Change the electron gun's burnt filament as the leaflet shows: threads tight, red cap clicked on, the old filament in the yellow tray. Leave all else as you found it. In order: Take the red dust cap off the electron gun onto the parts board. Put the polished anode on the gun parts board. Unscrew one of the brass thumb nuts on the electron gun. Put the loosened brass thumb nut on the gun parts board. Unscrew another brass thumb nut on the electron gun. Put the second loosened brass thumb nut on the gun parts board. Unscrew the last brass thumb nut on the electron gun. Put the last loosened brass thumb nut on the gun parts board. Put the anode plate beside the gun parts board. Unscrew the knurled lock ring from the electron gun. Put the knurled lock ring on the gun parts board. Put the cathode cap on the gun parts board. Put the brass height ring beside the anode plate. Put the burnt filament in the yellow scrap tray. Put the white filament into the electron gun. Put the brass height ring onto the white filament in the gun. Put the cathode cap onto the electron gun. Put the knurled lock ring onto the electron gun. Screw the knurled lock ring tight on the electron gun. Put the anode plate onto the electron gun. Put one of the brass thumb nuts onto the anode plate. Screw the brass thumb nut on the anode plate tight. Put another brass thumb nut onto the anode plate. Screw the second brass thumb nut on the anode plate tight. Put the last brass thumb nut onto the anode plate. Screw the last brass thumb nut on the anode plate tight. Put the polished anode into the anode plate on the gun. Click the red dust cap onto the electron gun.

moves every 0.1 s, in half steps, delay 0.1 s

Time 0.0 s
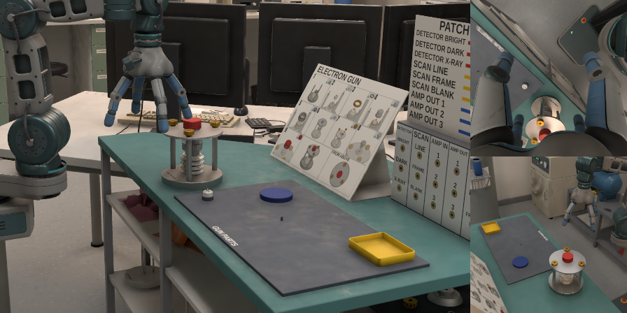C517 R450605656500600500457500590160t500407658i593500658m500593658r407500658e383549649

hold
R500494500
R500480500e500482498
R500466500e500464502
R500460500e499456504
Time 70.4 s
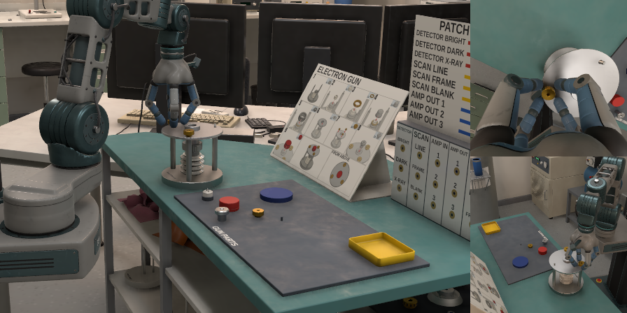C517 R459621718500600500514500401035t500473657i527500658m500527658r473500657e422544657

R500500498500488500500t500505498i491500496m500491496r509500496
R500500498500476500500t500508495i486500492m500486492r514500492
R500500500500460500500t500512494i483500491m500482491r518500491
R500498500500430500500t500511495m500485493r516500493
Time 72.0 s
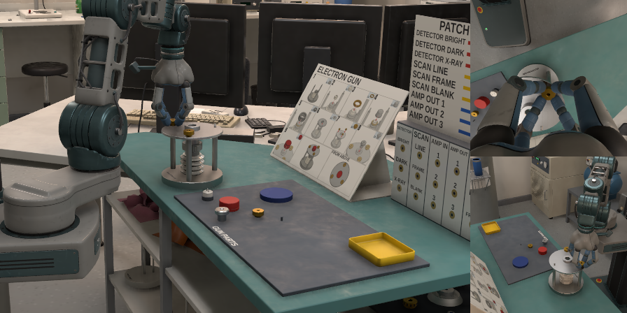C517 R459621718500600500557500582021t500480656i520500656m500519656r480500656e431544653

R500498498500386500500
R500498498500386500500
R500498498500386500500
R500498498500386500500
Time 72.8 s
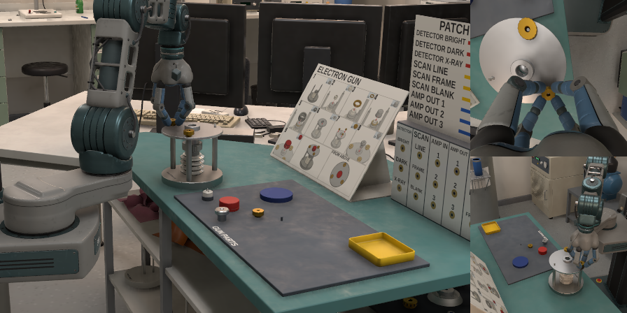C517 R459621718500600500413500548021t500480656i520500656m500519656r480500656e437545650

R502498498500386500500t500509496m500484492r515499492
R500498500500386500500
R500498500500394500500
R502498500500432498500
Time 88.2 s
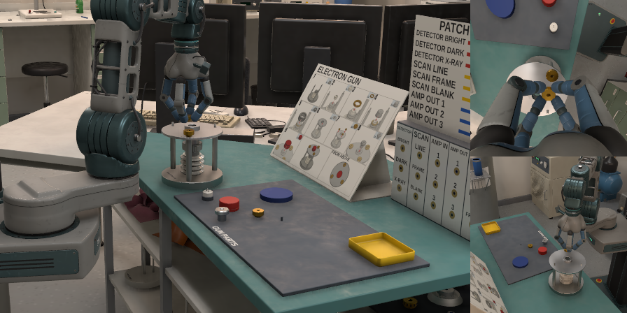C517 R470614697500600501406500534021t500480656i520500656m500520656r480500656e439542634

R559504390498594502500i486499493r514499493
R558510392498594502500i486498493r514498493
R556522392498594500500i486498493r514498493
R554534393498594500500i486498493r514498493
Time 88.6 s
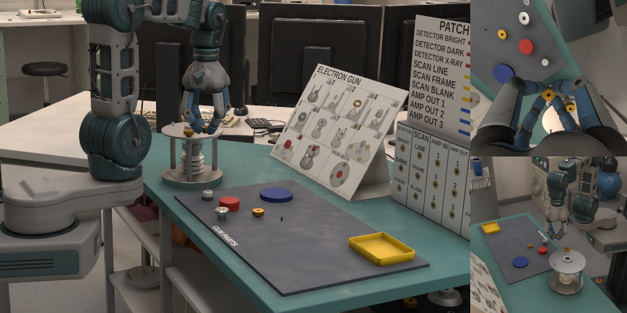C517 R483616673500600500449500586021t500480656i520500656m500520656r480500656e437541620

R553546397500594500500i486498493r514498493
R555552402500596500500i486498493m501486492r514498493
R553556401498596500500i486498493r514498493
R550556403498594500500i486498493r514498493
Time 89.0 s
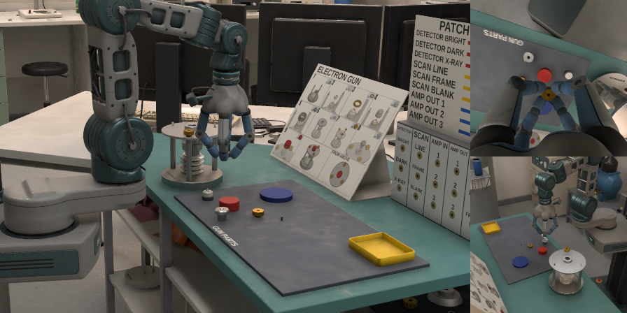C517 R494626652500600501517499599021t500480656i520500656m500520656r480500656e436541614

R550556403498594500500i486498493m501486493r514498493
R552556403500594500500i486498493m501486493r514498493
R544562416500574498500i486498493m501486493r514498493
R530570442498536498500i486498493m501486493r514498493
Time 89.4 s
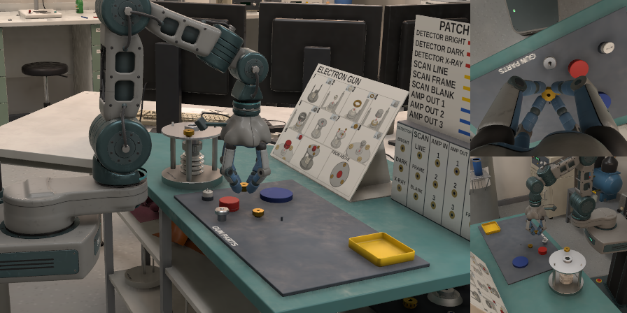C517 R505638631499600501575500566021t500480656i520500656m500520656r480500656e443541613

R515568468i486498493m501486493r514498493
R508558489i486498493m501486493r514498493
R502542498i486498493m501486493r514498493
R500526502i486498493m501486493r514498493
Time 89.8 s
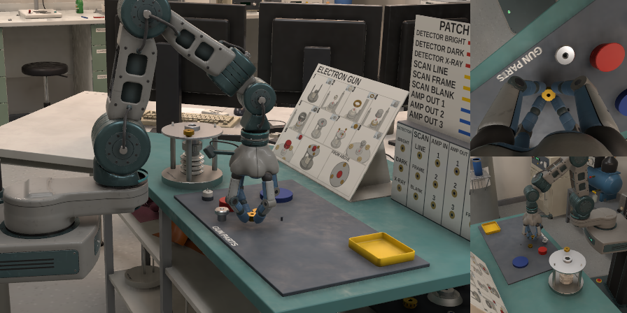C517 R509652625499600500581501559021t500480656i520500656m500520656r480500656e453542612

R498512502i486498493m501486493r514498493
Rt500505498i491498496m501492496r509498496
Ri491498496r509498496
Ri491498496r509498496
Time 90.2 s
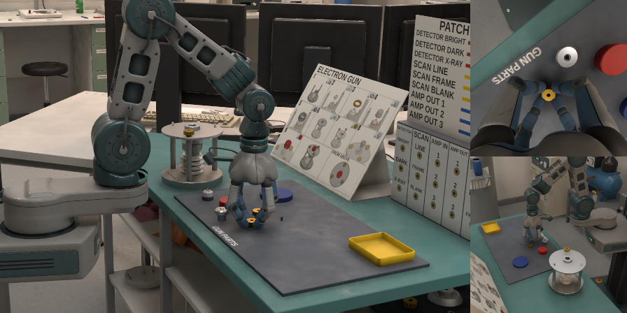C517 R508654625500600500581500559021t500480656i520500656m500520656r480500656e455542613

Ri491498496r509498496
Rt500504498i493498497m500493497r507498497
Rt500501499i498499499m500498499r502499499
Rt500499500i501500500m500501500r499500500
Rt500497500i503500500m500503500r497500500
Rt500497500i503500500m500504500r496500500
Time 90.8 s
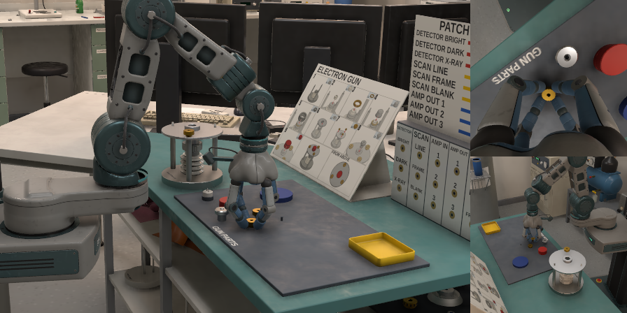C517 R508654625500600500580500559024t500478656i522500656m500521656r479500656e455542613

Rt500497500m500503500r497500500
Rt500497500i502500500r497500500
Rt500497501i503500501m500502501r497500501
R500492500i503500501m500502501
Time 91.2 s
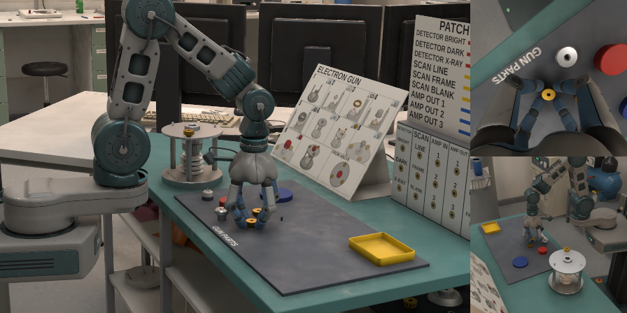C517 R508654625500600500580500559031t500474656i525500656m500525656r475500656e455542613

R500478500m500503501r498500501
R500460502
R497442504t500499500r499500500
R488432522500520500500i501500500
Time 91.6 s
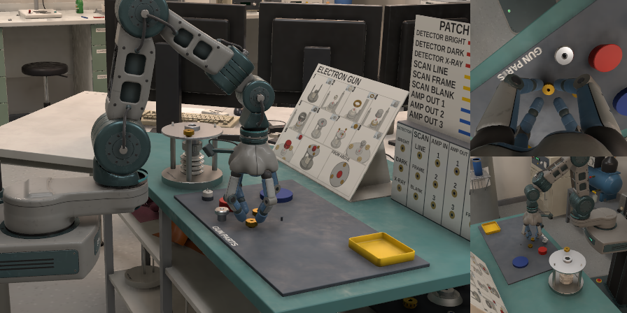C517 R508648626500600500580500559035t500473657i527500657m500527657r473500657e452542612

R471432554500554500500e443494527
R456436580500578502500e438496543
R448440595500586502500
R446444596500588500500
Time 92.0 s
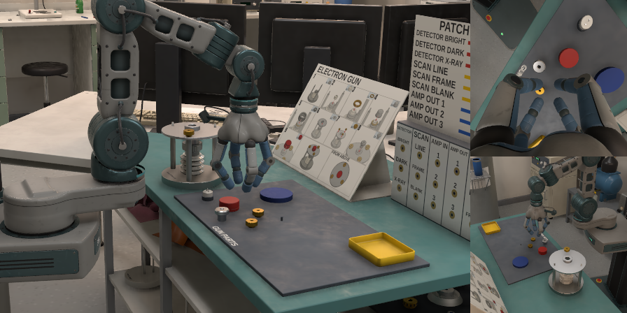C517 R502634638500600500597500523037t500472657i528500657m500528657r472500657e440540616

R446446596500588500500
R445446598500588502500
R447446599502588502500
R445452598502588500500
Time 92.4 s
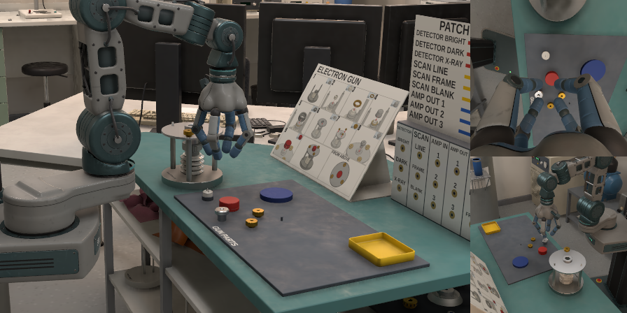C517 R490622658500600500591500460037t500472657i528500657m500528657r472500657e429541625

R443462602500588500500
R443474602500588500500
R447488599500588500500
R454496586502588500500
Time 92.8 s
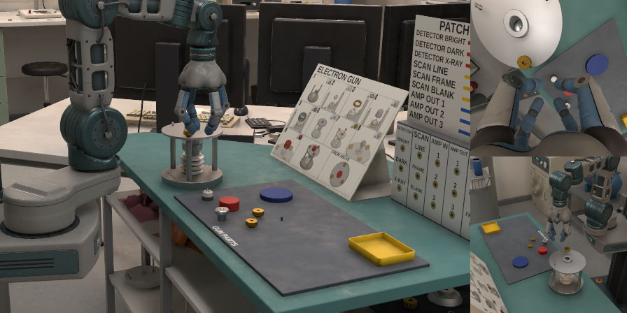C517 R478615680500600499549499413037t500472657i528500657m500528657r472500657e422540634

R460500570502588500500
R472500548502568500500
R488500522500534500500
R499500504500510500500
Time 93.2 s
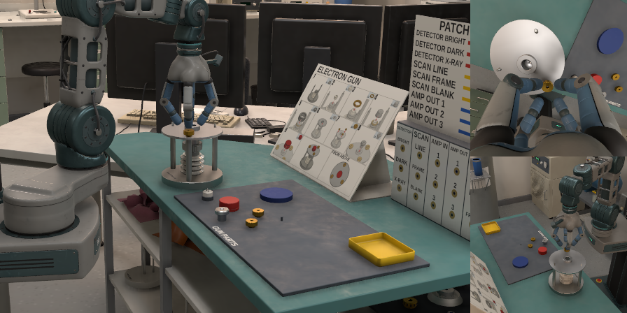C517 R471615693500600500497500400037t500472657i528500657m500528657r472500657e420541642

hold
hold
R500520498
R500538498
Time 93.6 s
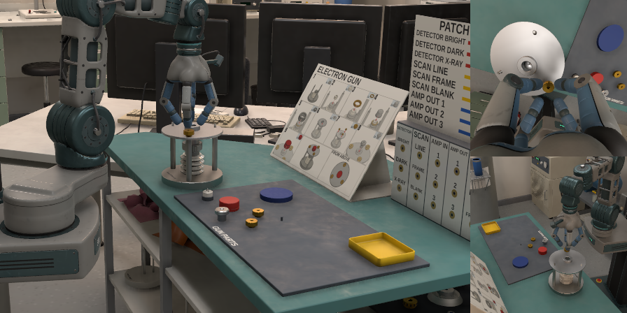C517 R471615693500600500495500400037t500472657i528500657m500528657r472500657e420541643

R500536500
R500520500
R498508500
hold
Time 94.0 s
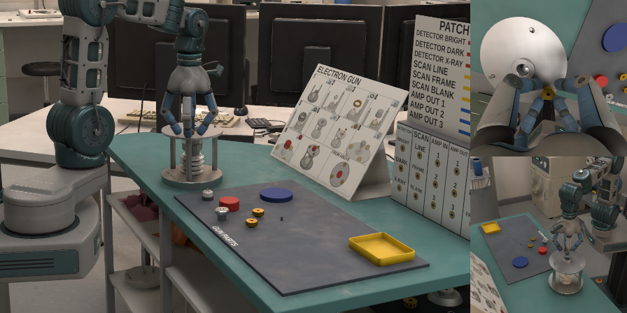C517 R471621693500600500495500400037t500472657i528500657m500528657r472500657e420541644

R500500500
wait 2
Rt500512500i489500500m500489500r511500500
R500500500500498500500
R500500500500494500500t500506500i494500500m500494500r505500500
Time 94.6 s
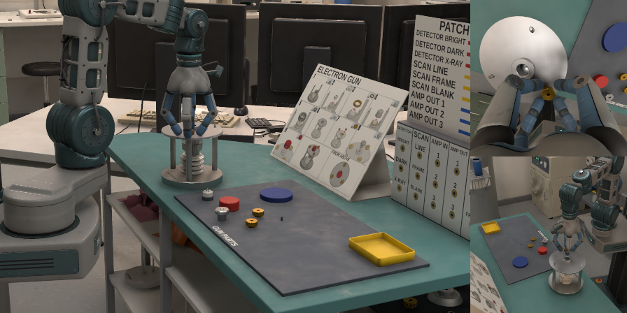C517 R471622693500600500496500400027t500477658i524500657m500524657r476500658e420541644

R500500498500488500500t500502497i495500497m500496497r505500497
R500500498500476500500t500506495i489500493m500489493r512500493
R500500498500462500500t500511494i484500491m500484491r517500491
R500498500500432500500t500510495i486500492
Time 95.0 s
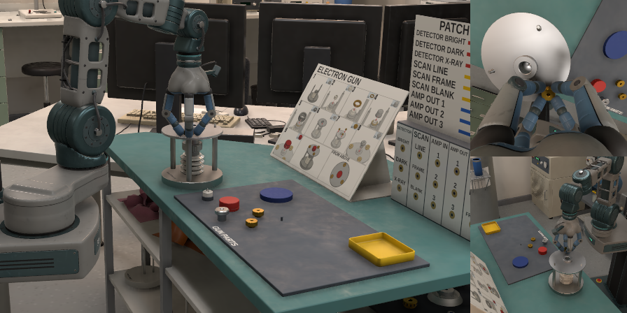C517 R471622693500600500509500400021t500480656i519500656m500519656r480500657e421541643

R500498500500402500500i486500493m500487493
R500498498502388500500
R500498498502386500500m500486493
R500498498500386500500
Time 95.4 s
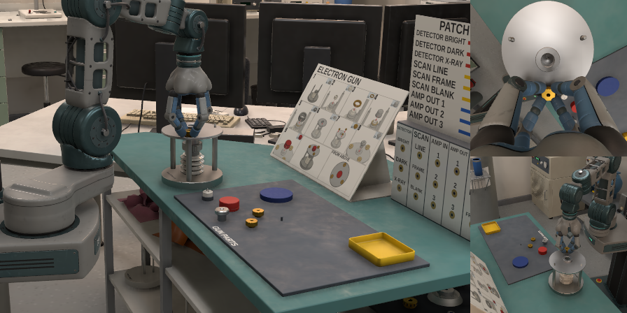C517 R471622693500600500571500430020t500480656i519500656m500519656r480500656e423541641

R500498498500386500500
R500498498500386502500
R500498498500386502500
R500498498500386500500
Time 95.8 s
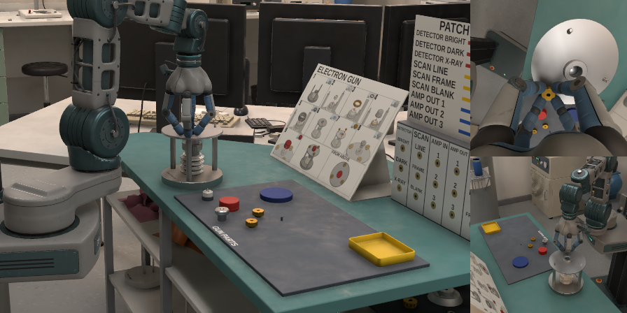C517 R471622693500600500600500505020t500480656i519500656m500519656r481500656e426541638

R500496498500386500500
R500498498500386500500
R500498498500386500500
R500498498500386500500
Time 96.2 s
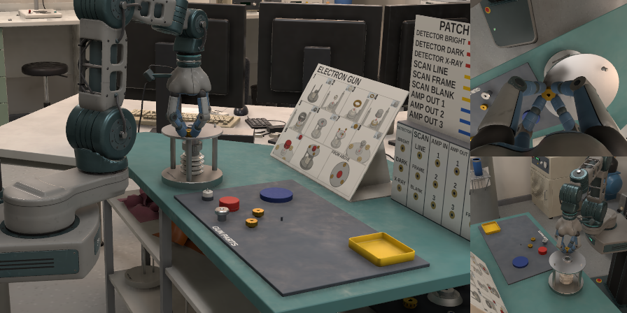C517 R471622693500600500563500578020t500480656i519500656m500519656r481500656e430541635

R502498498500386500500
R502498498500386500500
R502498498500386500500
R502498498500386500500
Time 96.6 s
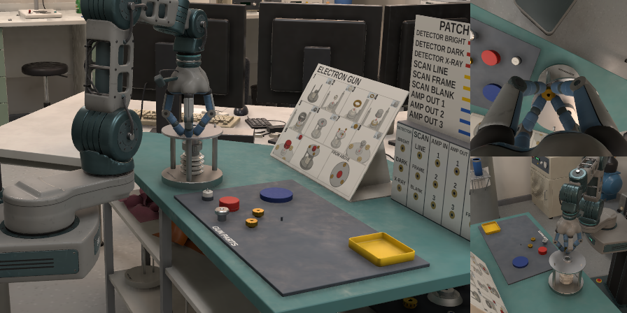C517 R471622693500600500485500599020t500480656i519500656m500519656r481500656e434541632

R502498498500388500500i486499493r516499492
R502498498500388500500i486499493r516499492
R502498498500386500500i486499493r516499492
R502498498500386500500t500508496i486499492r516499491
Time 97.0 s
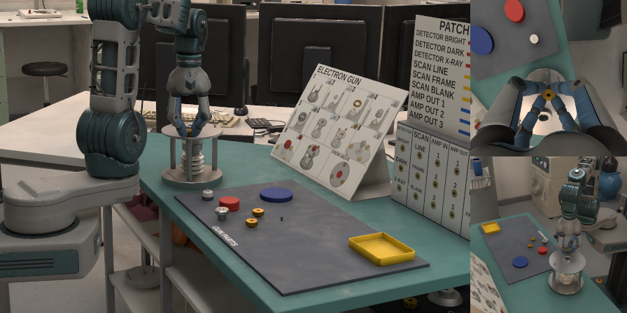C517 R471622693500600500417500556020t500481656i519500656m500519656r481500656e438541630

R502498498500386500500i486499492r516499491
R502498498500386500500i486499493r516499492
R502496498500394500500i486499493r516499491
R502496498502432500500i486498493r516499491
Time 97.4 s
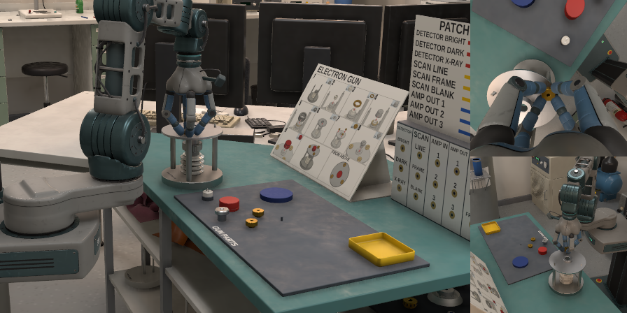C517 R471622693500600499403500476020t500480656i519500656m500519656r480500656e441541629

Ri486498493r516498491
Ri486498493m499486493r516498491
R500498500i486498493m499486493r516498491
Ri486498493m499486493r516498491
Rt500504498i493499497m500493497r508499496
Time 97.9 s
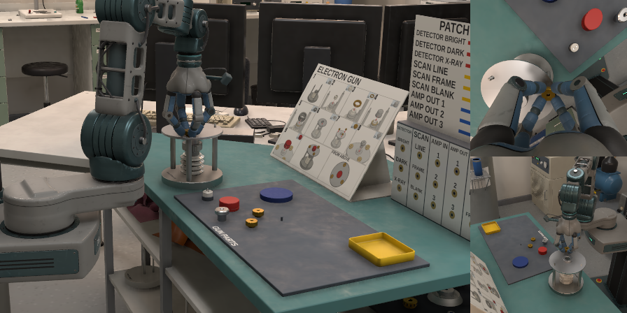C517 R471622693499600500410500457020t500480656i519500656m500519656r480500656e442541628

Rt500501500i499500500m500501500r500500501
R502498498500512498500t500498500i502500500m500502500r498500500
R502498500500532500500t500496500i504500500m500504500r496500500
R500498500500560500500e487498508
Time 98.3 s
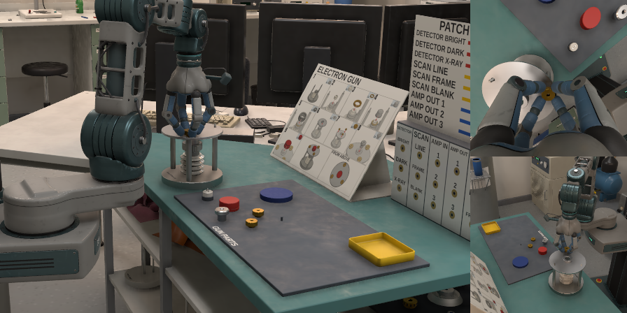C517 R471622693500600500407500463024t500479656i521500656m500522656r478500657e442541628

R500500500500590500500i503500500
R498500500500608500500m500501500
R500500500498614500500m500501500r499500500
R500500500498614500500t500498501i503500501m500502501r498500501
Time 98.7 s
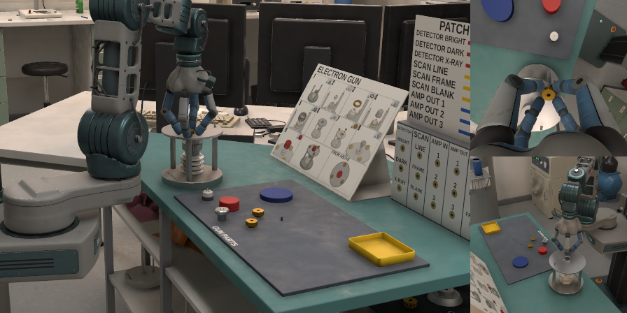C517 R471621693500600500404500528029t500476656i524500656m500524656r476500656e439541629

R500500500500614500500t500497501i503500501m500503501r497500501
R500500500500614500500i503500501m500503501
R500500498500614500500
R500500500500614500500t500499500i502500500
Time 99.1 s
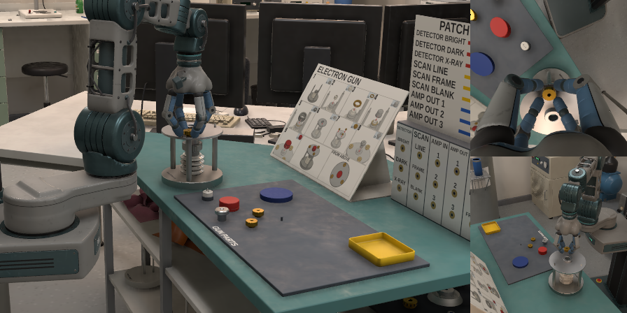C517 R471621693500600500456500590034t500473657i526500657m500526657r473500657e436541631

R500498500500614500500m500501500r499500500
R500498500500614500500i501500500
R500500500500614500500
R500500500500614500500
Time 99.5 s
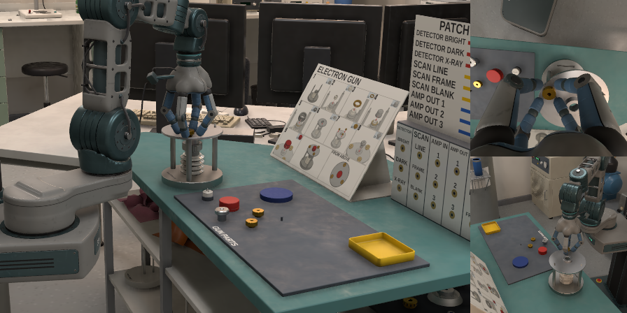C517 R471621693500600500538500593036t500473657i528500657m500527657r472500657e433541633

R500500500500612500500
R500500500500612500500
R500500500500614500500
R500500500500614500500
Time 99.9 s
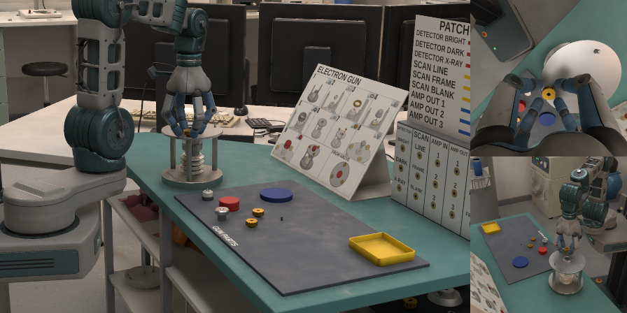C517 R471621693500600500594500535036t500472657i528500657m500528657r472500657e429541636

R500500500500614500500
R500500500500614500500
R500500500500614500500
R500500500500614500500
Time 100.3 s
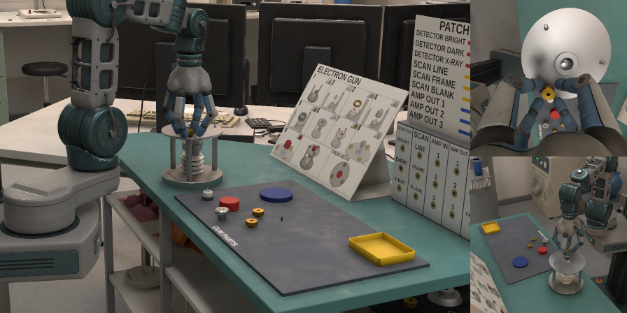C517 R471621693500600500589500454036t500472657i528500657m500528657r472500657e426541639

R500500500500614498500
R500498498500614498500
R498498498500614500500
R500500500500588500500
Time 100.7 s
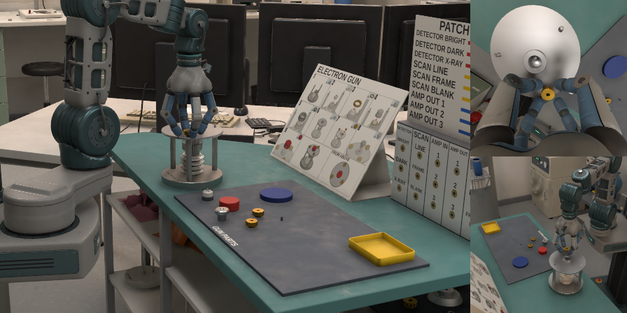C517 R471621693500600500525500403036t500472657i528500657m500528657r472500657e422541642

R500500500500544500500
R500500500
hold
hold
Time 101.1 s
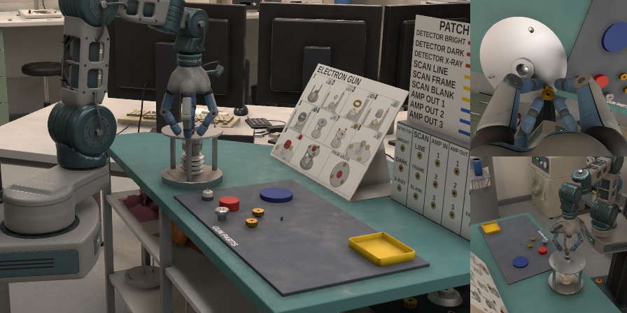C517 R471621693500600500495500400036t500472657i528500657m500528657r472500657e421541643

Rt500505500i495500500m500495500r506500500
R500500500500498500500t500511500i489500500m500489500r512500500
R500500500500494500500i489500500m500489500
R500500500500488500500t500503499i495500498m500495498r505500498
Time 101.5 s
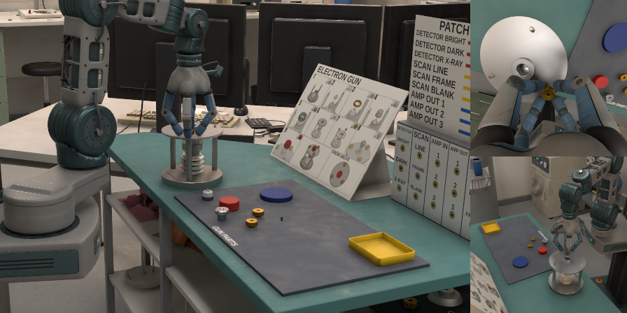C517 R471621693500600500496500400024t500479658i522500657m500522657r478500658e421541643

R500500498500476500500t500504496i492500495m500491495r509500494
R500500498500460500500t500509494i486500491m500485491r516500490
R500498500500430500500i485500492m500485492r517500491e503500496
R500498500500404500500r516500492
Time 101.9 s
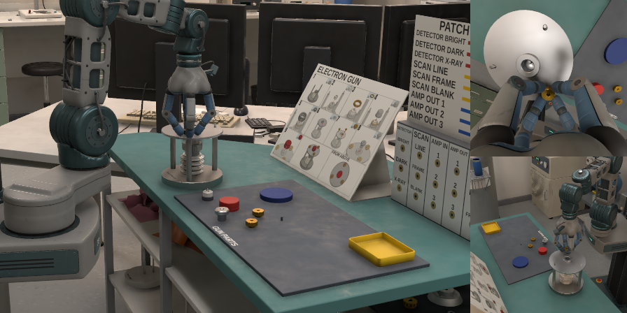C517 R471622693500600500520500402021t500479656i520500656m500520656r480500657e422541642

R500496500500390500500
R500496498500386500500
R500498498500386500500
R500498498500386500500
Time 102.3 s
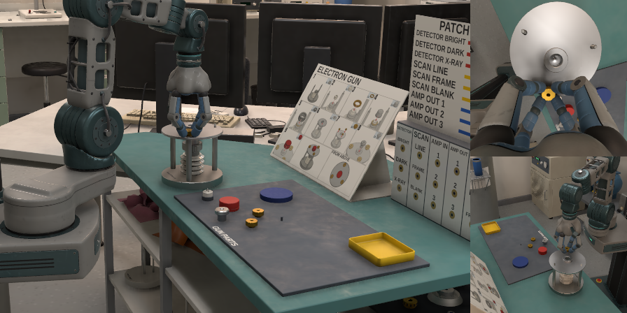C517 R471622693500600500584500445021t500480656i520500656m500520656r480500657e424541640

R500496498500386500500
R500496498500386502500
R500498498500386502500
R500498498500386500500
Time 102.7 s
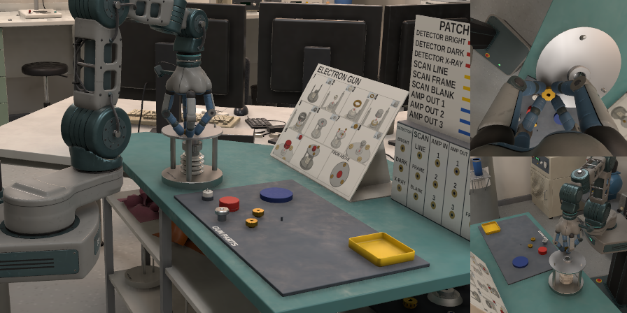C517 R471622693500600500597500526021t500480656i520500656m500520656r480500656e427541637

R500496498500386500500
R500496498500386500500
R500498498500386502500
R500496498500386500500
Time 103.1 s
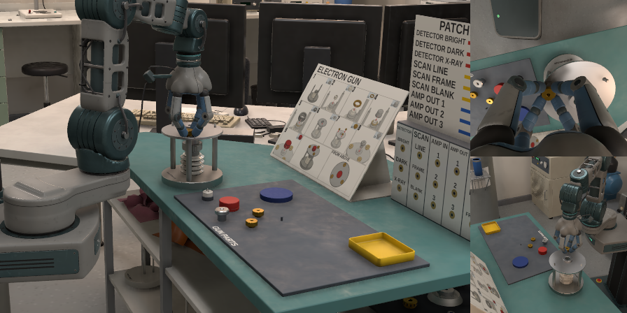C517 R471622693500600500546500589021t500480656i520500656m500520656r480500656e431541634

R500496498500386500500
R500496498500386500500
R502498498500386500500
R502498498500386500500
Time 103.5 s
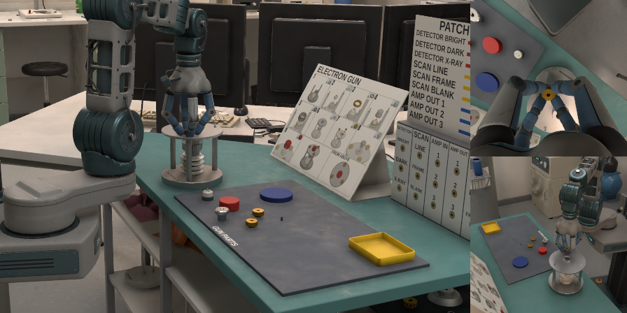C517 R471622693500600500465500594021t500480656i520500656m500520656r480500656e435541632

R502496498500386500500
R502496498500386500500
R502496498500386500500i486499493r515499492
R502496498500386500500i486499493m499486492r515499492
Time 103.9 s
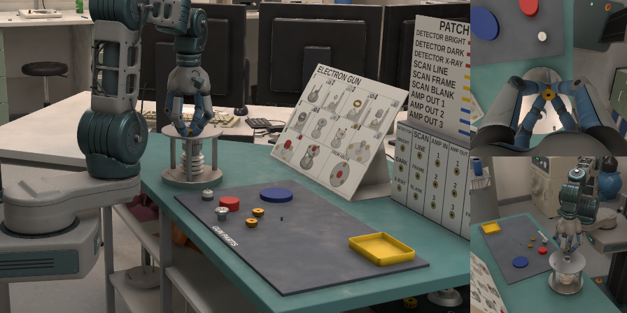C517 R471622693500600500407500537021t500480656i520500656m500520656r480500657e439541630

R502498498500386500500i486499493r515499492
R502498498500394500500i486499493m499485492r515499492
R502496498502434500500i487499493m499486493r515499492
R502496498502476500500i487498493m499486493r515498492
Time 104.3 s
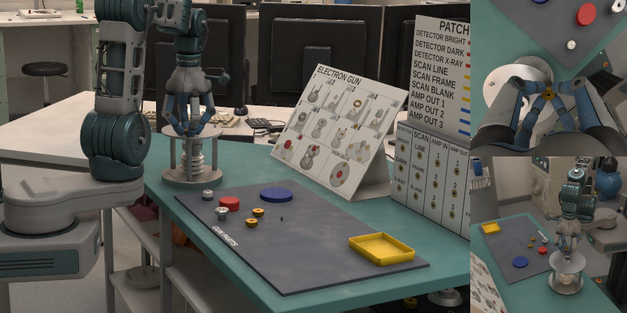C517 R471622693500600500408500461021t500480656i520500656m500520656r480500656e442541629

Ri487498493m499486493r515498492
Ri487498493m499486493r516498492
Ri487498493m499486493r516498492
Rt500504498i493499497m500493497r508499496
Rt500499500i500500501m500499500r499500500
R502498498500514500500t500498500i502500500m500502500r498500500
R500498500500534500500t500496500i504500500m500504500r496500500
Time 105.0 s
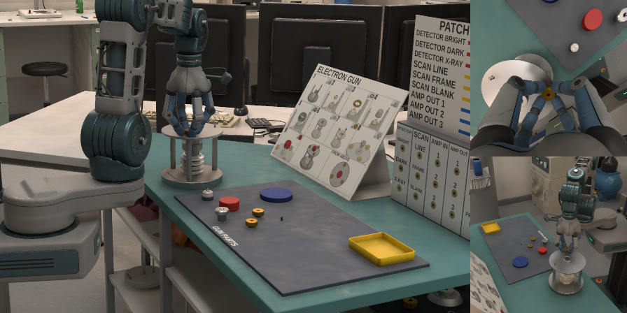C517 R471621693500600500410500457022t500479656i520500656m500520657r479500657e442541628

R500498500500562500500
R500500500500590500500e484498510
R500500500500608500500t500498500i503500500m500503500r497500500
R498500502498612500500t500498501i503500501m500503501
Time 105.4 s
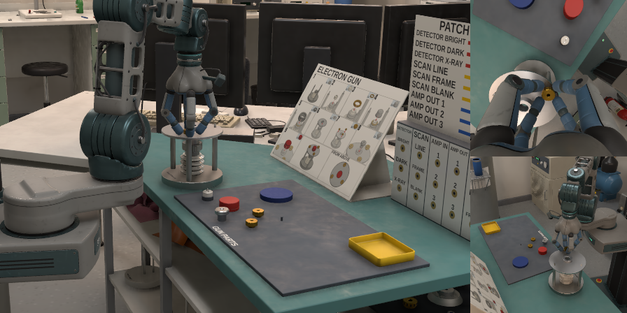C517 R471621693500600501400500498030t500475656i524500656m500524657r475500657e440541629

R500500500498614500500t500497501i503500501m500503501
R500500500500614500500r498500501
R500500500500614500500i502500500
R500500500500614500500m500501500
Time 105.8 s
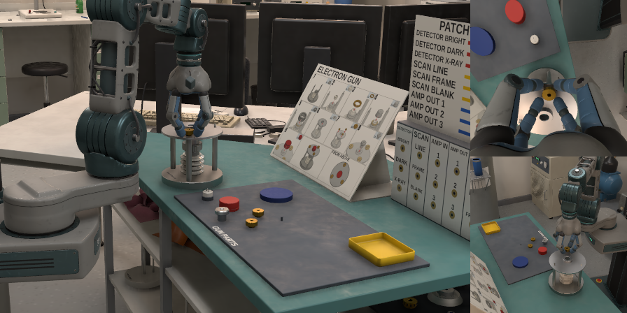C517 R471621693500600500431500572035t500473657i526500657m500527657r473500657e437541631

R500500500500614500500i501500500
R500500500500614500500
R500500498500614500500
R500500500500614500500
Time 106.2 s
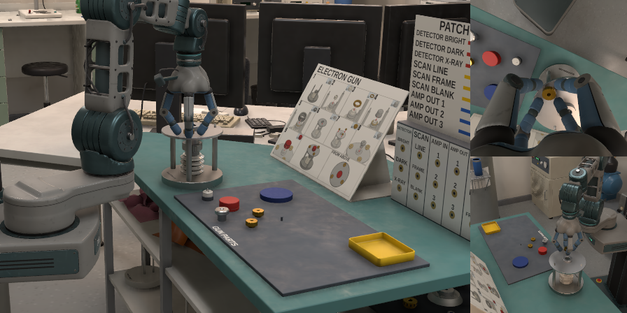C517 R471621693500600500507500600036t500472657i528500657m500528657r472500658e434541633

R500498500500614500500
R500498500500614500500
R500500500500612500500
R500500500500612500500e477500518
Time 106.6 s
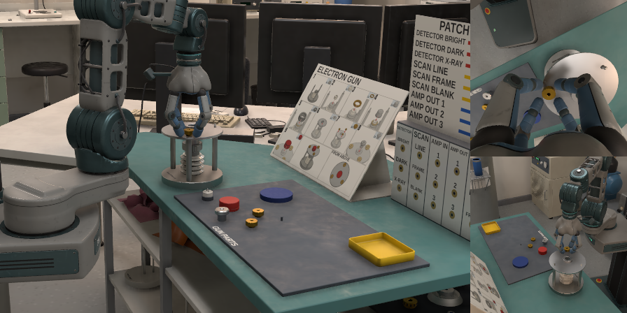C517 R471621693500600500579500562036t500472657i528500657m500528657r472500658e430541635

R500500500500614500500
R500500500500614500500
R500500498500614500500
R500500498500614500500
